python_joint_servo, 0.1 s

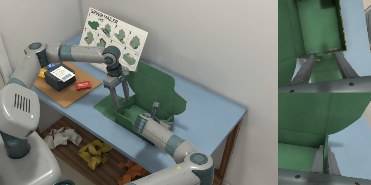R joints 86 17 -103 104 30 -72 92, 727 31 36, 76 15 -64, 20 -98 0, 8. L joints 86 50 -82 102 91 -85 -27, 622 256 82, 6 -17 -98, -98 -18 -3, 62. Torso joints 569. Base. Camera -82 -721 1237, 47 57 -67, 77 -64 0
right.servo_j([1.493, 0.296, -1.804, 1.811, 0.520, -1.253, 1.606])
right.gripper.move(0.008)
left.servo_j([1.502, 0.865, -1.433, 1.785, 1.594, -1.488, -0.475])
left.gripper.move(0.062)
torso.move(0.569)
base.move(0.000, 0.000, 0.000)

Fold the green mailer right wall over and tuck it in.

right.servo_j([1.419, 0.300, -1.839, 1.817, 0.313, -1.265, 1.684])
right.gripper.move(0.000)
left.servo_j([1.530, 0.855, -1.427, 1.784, 1.606, -1.529, -0.263])
